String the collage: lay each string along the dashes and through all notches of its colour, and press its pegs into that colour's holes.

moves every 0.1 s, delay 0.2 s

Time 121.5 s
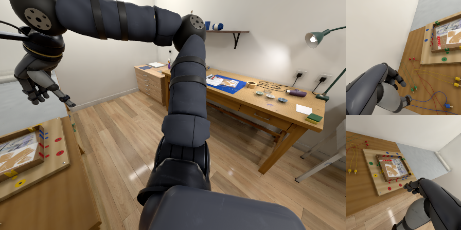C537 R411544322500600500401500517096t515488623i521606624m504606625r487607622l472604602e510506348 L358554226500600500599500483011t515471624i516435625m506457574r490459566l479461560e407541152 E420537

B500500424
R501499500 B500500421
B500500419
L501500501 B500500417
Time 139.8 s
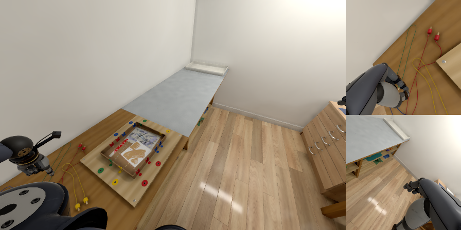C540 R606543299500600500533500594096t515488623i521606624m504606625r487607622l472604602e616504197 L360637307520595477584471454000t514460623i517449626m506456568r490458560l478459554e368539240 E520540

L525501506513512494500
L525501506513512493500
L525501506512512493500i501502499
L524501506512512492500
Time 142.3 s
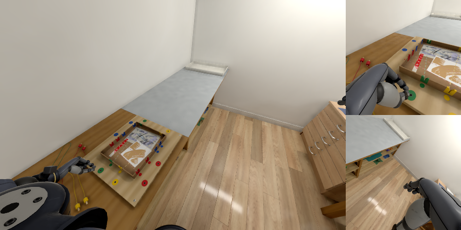C540 R606543299500600500533500594096t515488623i521606624m504606625r487607622l472604602e616504198 L396647317559579518529500404000t514460623i518448625m506456568r490458560l478459554e366543247 E520540

L481482494489491510500t500506500i498492500m500500506r500500502l500500502
L480482495488491509500t500508500i499490500r500500502l500500502
L480483495487491508500t500506501r500500502
L480486496486490508500t500504501i499495501r500500502l500500502
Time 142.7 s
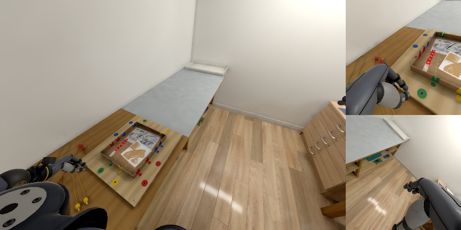C540 R606543299500600500533500594096t515488623i521606624m504606625r487607622l472604602e615504197 L388641315545588512541491409000t514463623i517445625m506457572r490459562l478460556e369539233 E520540

L481486497487489508500t501504500i499496500r500500502
L482488496487489508500t501502500i499497500
L482489495488489508500t500503500i499497500r500501501l501501501
L482492496488489507500r500501501l501501501
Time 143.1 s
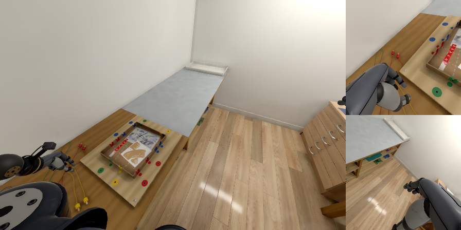C540 R606543299500600500533500594096t515488623i521606624m504606625r487607622l472604602e616505197 L379634313534594499556480420008t514469624i516437626m506456574r490459564l478460558e371537228 E520540

L482494497488488507500t500502500i499498500e497498513
L483496497488488507500i500498500
L484498497489488507500
L484500497489488508500
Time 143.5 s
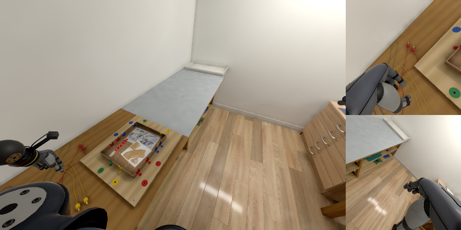C540 R606543299500600500533500594096t515488623i521606624m504606625r487607622l472604602e616505198 L371630310524596487571473435012t515472624i515434626m506456574r490460566l479461559e370534232 E520540

L484501497489488508500i500499500
L485504497489488508500
L485506497489489509500
L485507498488489509500
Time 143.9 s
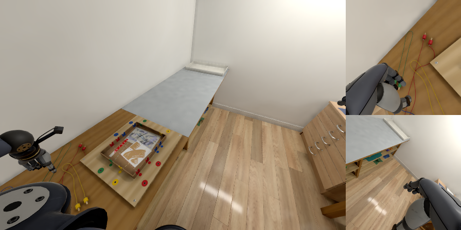C540 R606543299500600500533500594096t515488623i521606624m504606625r487607622l472604602e616505198 L363630308517595475585472455013t515473624i515433626m506456574r490460566l479461559e369534241 E520540

L485509498488489509500
L485510498488489508500
L485510498488489508500
L485511497487489507500
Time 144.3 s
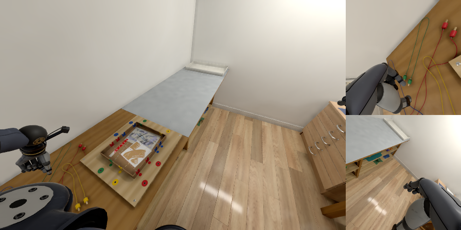C540 R606543299500600500533500594096t515488623i521606624m504606625r487607622l472604602e616505197 L356633307511591460594478475013t515473624i515432626m506456574r490460566l479461559e367537252 E520540

L485511497487490507500
L485513498487490507500
L485515498486490506500
L485517498485491506500
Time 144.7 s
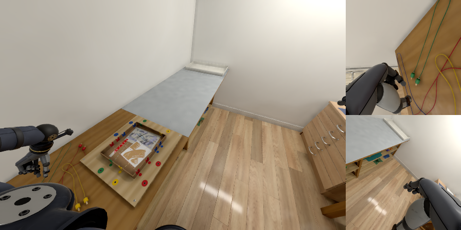C540 R606543299500600500533500594096t515488623i521606624m504606625r487607622l472604602e616505197 L349637305509583445599486495013t515473624i515432626m506456574r490460566l479461559e367544265 E520540

L486519498486491506500
L486520498486492504500
L487518498487493503500
L493511499492496502500
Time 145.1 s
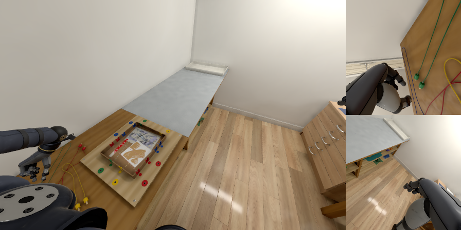C540 R606543299500600500533500594096t515488623i521606624m504606625r487607622l472604602e616505197 L343644303512570430599495512013t515473624i515432626m506456574r490460566l479461559e370556279 E520540

hold
hold
hold
hold
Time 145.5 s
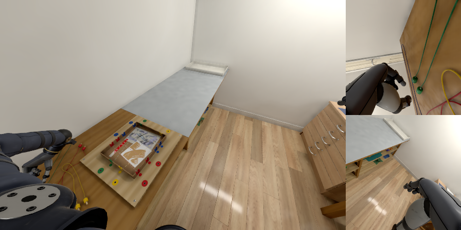C540 R606543299500600500533500594096t515488623i521606624m504606625r487607622l472604602e616505197 L340649302515561422598499519013t515473624i515432626m506456574r490460566l479461559e373565286 E520540

L499500500
hold
L499500500
hold
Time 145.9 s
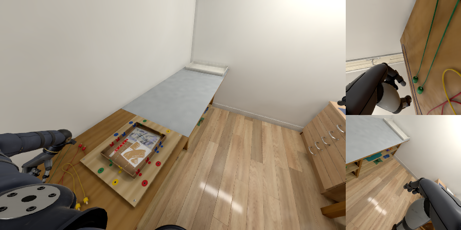C540 R606543299500600500533500594096t515488623i521606624m504606625r487607622l472604602e616505197 L340649302515561423598500519013t515473624i515432626m506456574r490460566l479461559e373565286 E520540

hold
hold
L502510498500501500500
L504520497500503500500
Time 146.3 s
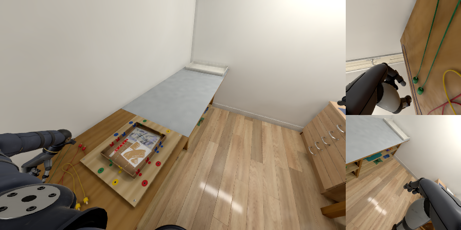C540 R606543299500600500533500594096t515488623i521606624m504606625r487607622l472604602e616505197 L339649303515561423598500519013t515473624i515432626m506456574r490460566l479461559e373565286 E520540

L505522497500503500500
L505520497500503500500t500497501i500505500
L503513497t500496501
Lt500495500i500506500
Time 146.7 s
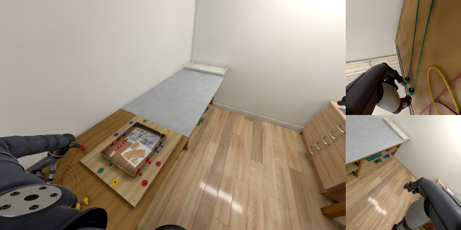C540 R606543299500600500533500594096t515488623i521606624m504606625r487607622l472604602e616505197 L341657301512561422599500515013t515473624i515432626m506456574r490460566l479461559e374568288 E520540

L500500500t500494500i500506500
Lt500494500i500506500
Lt500499500i500504500
Lt501495498i501507497m500500499
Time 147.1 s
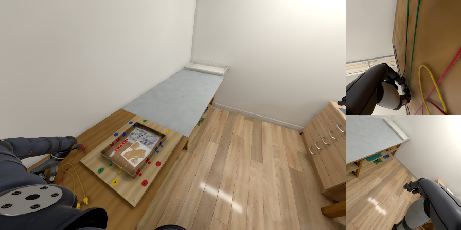C540 R606543299500600500533500594096t515488623i521606624m504606625r487607622l472604602e616505198 L341659301511561422599500514004t515467625i515439626m506456574r490460566l479461559e375570289 E520540

Lt501489496i502513495m500500497r500500497l500500497
Lt502484494i503515494l501500497
Li502512496m500500497r500500497
L501500499t501493497m500500497r500500497l501499498
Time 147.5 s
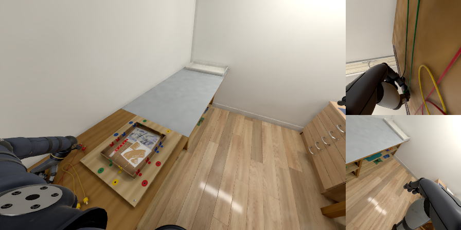C540 R606543299500600500533500594096t515488623i521606624m504606625r487607622l472604602e616505197 L342659301511561422599500514000t515461623i517448623m506456572r490460564l479461558e375570289 E520540

Lt501493498m500500497l500500498
Lm500500497r500500497l500500498
Lt501491498i501508497m500500497r500500497l500500498
Lt501491497m500500497l500499498
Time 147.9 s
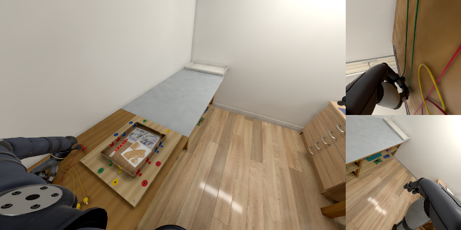C540 R606543299500600500533500594096t515488623i521606624m504606625r487607622l472604602e616505197 L342659301511561422599500514000t515460622i517450623m506456568r491460561l479460555e375570289 E520540

Lm500500497r499499498l500499498
Li502509496
Lt501495498i501504498m500500501r500500501l500500501
Lt500505501i499493501m500499504l500500503
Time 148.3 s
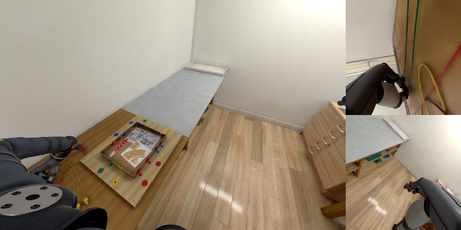C540 R606543299500600500533500594096t515488623i521606624m504606625r487607622l472604602e616505197 L342659301511561422599500514000t515459623i517449624m506456565r490460558l479460552e375570289 E520540

Lt500513502i498485502m500500505r500500506l500501503
Lt500514502i498484502m500502505r500500505l501502504
Li499490501m500502505l501502503
Lr500500502l501501502
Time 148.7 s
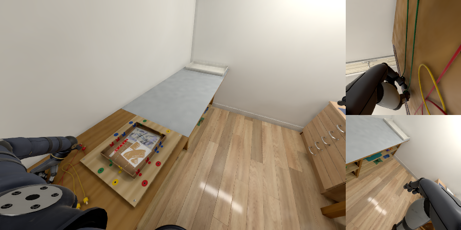C540 R606543299500600500533500594096t515488623i521606624m504606625r487607622l472604602e616505197 L342659301511561422599500514004t515467624i516439625m506456569r490460562l478460555e375570289 E520540

Lt500501500r500500502l500500502
Lm500499501
Lm500499501
Ll500499501
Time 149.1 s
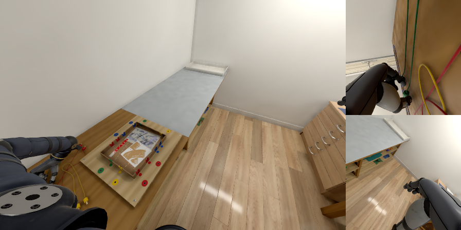C540 R606543299500600500533500594096t515488623i521606624m504606625r487607622l472604602e616505197 L342659301511561422599500514013t515473625i515433626m506458573r490460565l479462559e375570289 E520540

hold
L500499500
L500493500
L500486500
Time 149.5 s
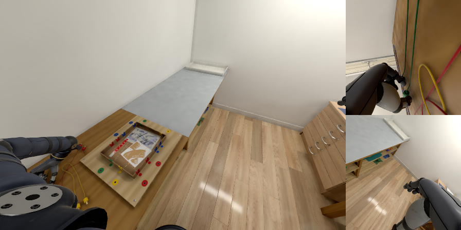C540 R606543299500600500533500594096t515488623i521606624m504606625r487607622l472604602e616505197 L342659301511561422599500514014t515473625i515433626m507457574r490460566l479461560e375570289 E520540

L500479500
L500475500
L500482500
hold
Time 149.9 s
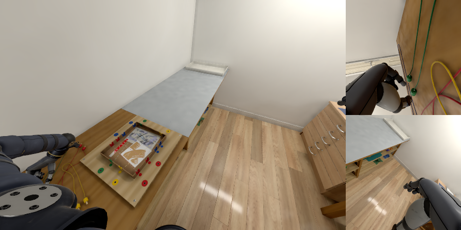C540 R606543299500600500533500594096t515488623i521606624m504606625r487607622l472604602e616505197 L342652301511561422599500514014t515473625i515433626m507457574r490460566l479461560e373566286 E520540

hold
hold
L500500500
hold
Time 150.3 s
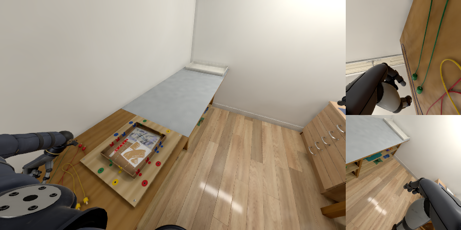C540 R606543299500600500533500594096t515488623i521606624m504606625r487607622l472604602e616505197 L342649301511561422599500514014t515473625i515433626m507457574r490460566l479461560e372563284 E520540

L502499500
L503500502
L502500502
hold
hold
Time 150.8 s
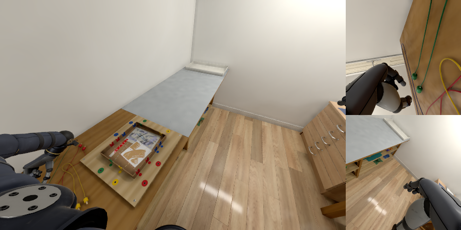C540 R606543299500600500533500594096t515488623i521606624m504606625r487607622l472604602e616505198 L342649301511561422599500514014t515473625i515433626m507457574r490460566l479461560e372563285 E520540

L500510497
L501519494
L501523494500501501500
L501520494t500495500i500506500
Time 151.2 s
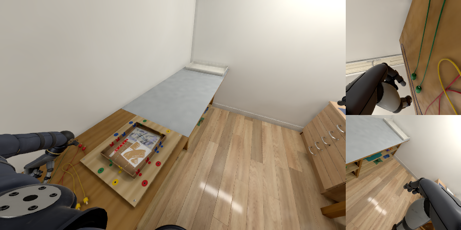C540 R606543299500600500533500594096t515488623i521606624m504606625r487607622l472604602e616505198 L342651301512561422599499514014t515473625i515433626m507457574r490460566l479461560e372564285 E520540

L501512496t500494500i500507500
L500505499i500507500
Lt500495500i501507500
Lt500495500i501507500
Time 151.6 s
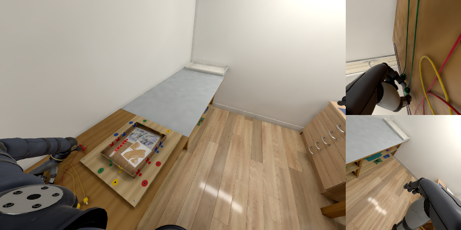C540 R606543299500600500533500594096t515488623i521606624m504606625r487607622l472604602e616505197 L343659298510561422599500513008t515470625i515437626m507457574r490460566l479461560e374568287 E520540

Lt500495500i501508500
Lt500494499i500504499
Lt500495500i500501499
Lt500495500
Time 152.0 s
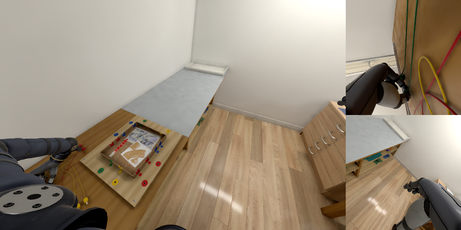C540 R606543299500600500533500594096t515488623i521606624m504606625r487607622l472604602e616505197 L343659299510561422599500513000t515464625i516445626m506457574r490460566l479461560e374568287 E520540

Lt500495500
L500493500t500493499
L500481500t500493499
L500473500502502499500i501505499
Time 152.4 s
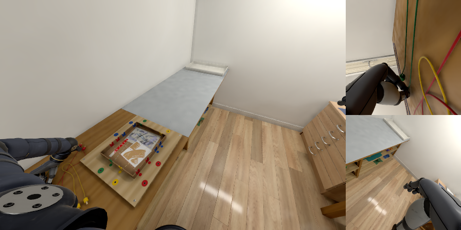C540 R606543299500600500533500594096t515488623i521606624m504606625r487607622l472604602e616505197 L343659299510561422599500513000t515460625i517448626m506457574r490460566l479461560e374568287 E520540

L502472499506505498500t500490496i502513496m500500498r500500499l500500498
L503477499508508497500t502483492i504520492m500500497r500500497
L504485500510510495500t502481491i504522490m500500497l501500497
L504491500511512494500t501486494i503516494m500500497r500500497e493477475
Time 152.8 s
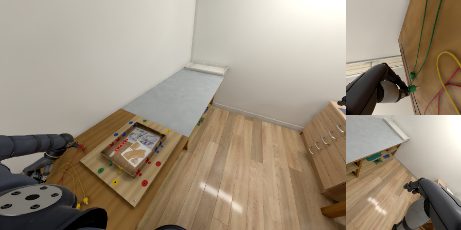C540 R606543299500600500533500594096t515488623i521606624m504606625r487607622l472604602e616505197 L343649299508565424600499510000t515457625i516448626m506457574r490460565l479461559e371559281 E520540

L504493499511512494500m500500497r500500497l501499497e494479473
L504493499510512493500m500500497r500500497
L504493499509512492500t502483494i503515494m500500497r500500497l500500498
L504493500509513491500i503516493m500500497r500500497l500500498
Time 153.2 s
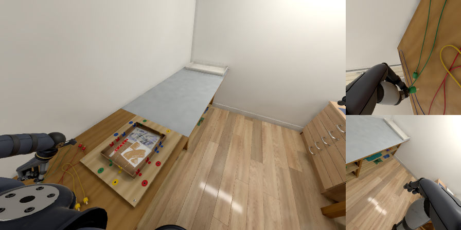C540 R606543299500600500533500594096t515488623i521606624m504606625r487607622l472604602e616505197 L344645299501576435599491491000t515459625i517450625m507457569r490460562l479460556e368549270 E520540

L504493500508513490500t502482494m500500497l500500498
L503493500507513490500i503516493m500500497r499499498l500499498
L502494500507513490500t503480492i504518492m500499498l500499498
L502494500506512489500t503479492i504520491m500499498r500499499
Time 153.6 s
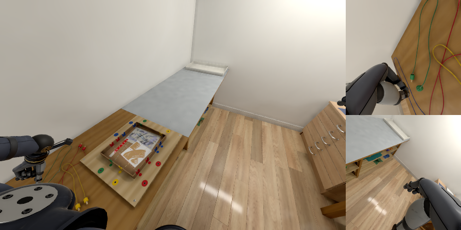C540 R606543299500600500533500594096t515488623i521606624m504606625r487607622l472604602e616505197 L346642299500584445593480470000t514459625i517450625m507457565r491460558l479460553e367540260 E520540

L503494500505512489500m500499499r500498499l500499499
L504494501505513489500t503485495i503514495m500499500r500498500
L506495502505513489500t503486495i502512495m500500501l500500501
L509496502506513489500t502490497i500509497r500499500l501500500
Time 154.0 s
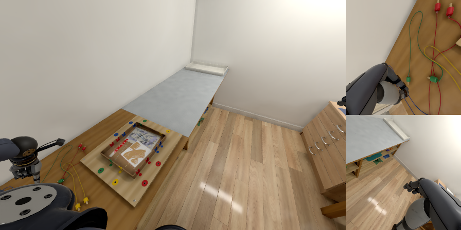C540 R606543299500600500533500594096t515488623i521606624m504606625r487607622l472604602e616505198 L348640300504588452582470451000t513458625i517449625m507455563r490459557l478459551e368534251 E520540

L513497503507513490500t501496498i498504498
L517497505508512490500t501497498i500503499m500501503r500501502l501501502
L522498507509511490500m500501504r500502504l500502504
L526500508510511491500t501495498i501504498l500501503
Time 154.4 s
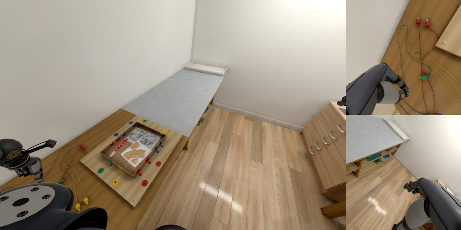C540 R606543299500600500533500594096t515488623i521606624m504606625r487607622l472604602e616505197 L352638301509591459564463433000t514458625i517448626m507455564r490457557l479458551e369532244 E520540

L528501509511511491500m500500502e501506484
L528501508511510490500i501504499
L528500509511509489500
L528500509510509489500
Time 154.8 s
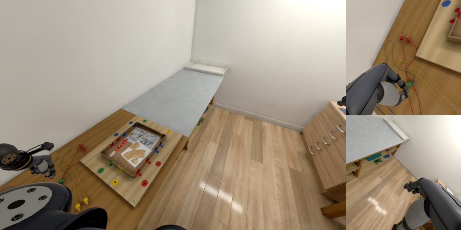C540 R606543299500600500533500594096t515488623i521606624m504606625r487607622l472604602e616505197 L363638305516594471546467418000t514459624i518448625m507456568r490459560l478460555e370532238 E520540

L528501509510510488500
L529501510510510488500
L529502510509509488500t501496498
L528503509508509487500
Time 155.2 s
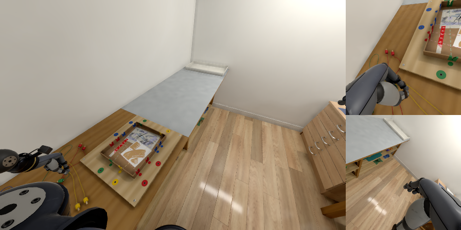C540 R606543299500600500533500594096t515488623i521606624m504606625r487607622l472604602e616504197 L376638310529594483528474408000t514458624i518448626m507456568r490459561l479460555e370537232 E520540

L525505509508509487500
L521509509509509488500
L517514508510509488500
L513518507510508488500
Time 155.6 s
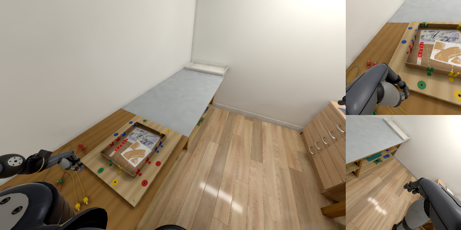C540 R606543299500600500533500594096t515488623i521606624m504606625r487607622l472604602e616504198 L389639314544589490511483402000t514459624i518448626m507456568r490459561l479460555e369552227 E520540

L510520507509507489500
L507515506506506492500t501496499
L503507503503503496500
L501501501
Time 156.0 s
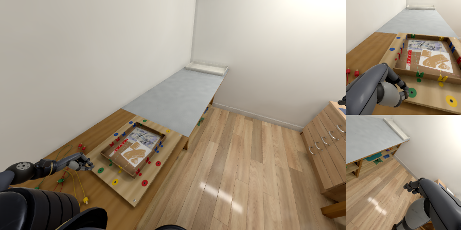C540 R606542299500600500533500594096t515488623i521606624m504606625r487607622l472604602e616505198 L396646318559581496497497400000t514459624i518448626m507456568r490459561l479460555e371573225 E520540

Li501503499
hold
Li500503499
hold
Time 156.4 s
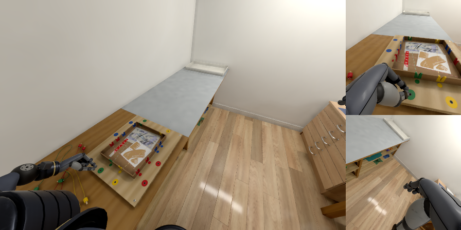C540 R606543299500600500533500594096t515488623i521606624m504606625r487607622l472604602e616505197 L397648319562579497495500400000t514459624i518449626m507456568r490459561l479460555e372577226 E520540

Li500503499
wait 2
L495493498498500507500t500497499i500502499
L490486496497499514500t501501499i500499500m500500502r500500502l500500502
L489483496496499517500t500506500i499493501m500500505r500501504l501502503
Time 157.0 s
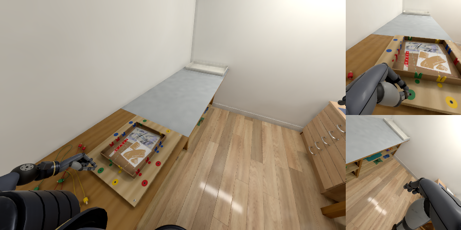C540 R606543299500600500533500594096t515488623i521606624m504606625r487607622l472604602e616504198 L396647319561580496495499400000t514459624i518448626m507456568r490459561l479460555e372577226 E520540

L489483497495499518500t500508500i499492500m500500506r500501505
L489483497495499517500t500508501i498492500r500501503l500501502
L489484497495499517500r500500502
L489484497494498517500t501503500i499496500l500500501
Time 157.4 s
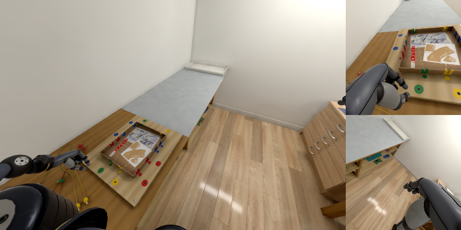C540 R606543299500600500533500594096t515488623i521606624m504606625r487607622l472604602e616505198 L390640317538592491497491400001t514465624i517442626m507457574r490460565l479462558e369559227 E520540

L490484496494498516500t500504500i499496500l500499501e503462514
L490485496494498516500t500503500e504472510
L488486496493497516500t500503500i499496500
L488488497494497517500
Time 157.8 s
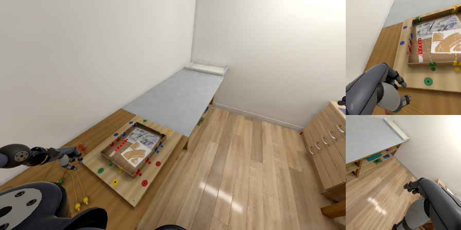C540 R606543299500600500533500594096t515488623i521606624m504606625r487607622l472604602e616505197 L384634315514598484503483402009t514471624i516436626m507456575r490460566l478461559e369540233 E520540

L487491497495497517500t501502500
L485497495496497518500
L483503494498499518500i500499500
L482510494501501518500
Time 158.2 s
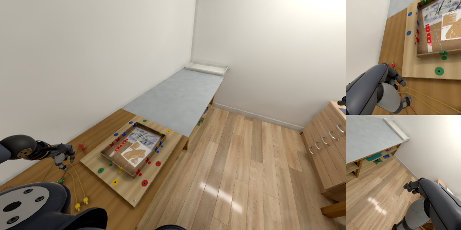C540 R606543299500600500533500594096t515488623i521606624m504606625r487607622l472604602e616505197 L378629313490596475513476404013t515473624i515433626m507456575r490460566l478461559e370533236 E520540

L482516494502502518500
L482520493503503517500
L482522493505504517500
L482524493506504517500
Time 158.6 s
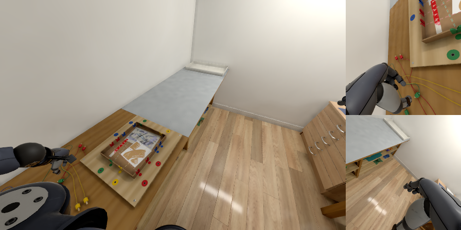C540 R606543299500600500533500594096t515488623i521606624m504606625r487607622l472604602e616505198 L369634310464590476518482403014t515473624i515432626m507456575r490460566l478461559e369535238 E520540

L483525493506503517500e495526506
L485524494506502516500
L488521496506502513500
L492512498504502508500
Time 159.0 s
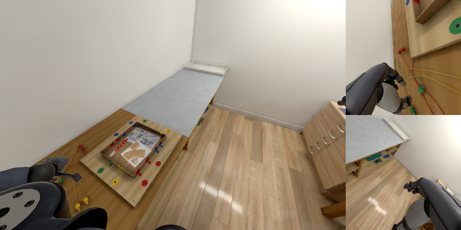C540 R606543299500600500533500594096t515488623i521606624m504606625r487607622l472604602e616505198 L361644307442580486516494402014t515473624i515432626m507456575r490460566l478461559e367544239 E520540

hold
hold
hold
L500510500e499502514
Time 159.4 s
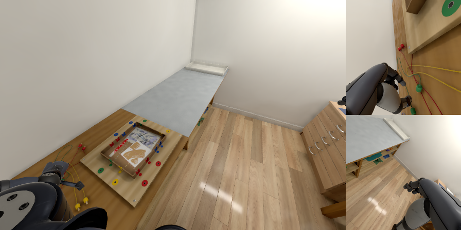C540 R606543299500600500533500594096t515488623i521606624m504606625r487607622l472604602e616505197 L358649307434575491514500401014t515473624i515432626m507456575r490460566l478461559e366550243 E520540

L500520501e498504527
L500523501e499504534
L500520501t500497501i500505500e501506533
L501512500t500496501i500506500e501502522
